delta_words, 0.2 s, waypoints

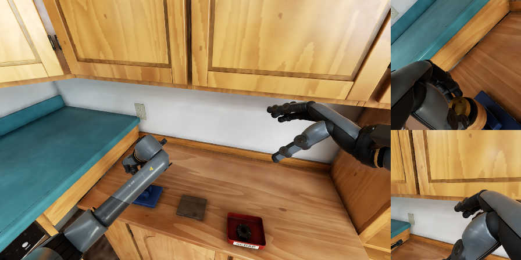R 177 209 304, -65 64 42, 20 -38 90, 96, tips 17 -13 122, 29 106 123, 6 107 125, -18 107 121. L -246 561 510, 0 100 1, 90 0 -44, 30, tips 16 -22 124, 25 -68 125, 6 -69 125, -13 -40 62. Base. Camera 722, 0 55 83, 100 0 0

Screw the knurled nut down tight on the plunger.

R left 1 L down 1 near 2 cw 19 close 15t501488498i500506499m500505499r500500498 B500500500
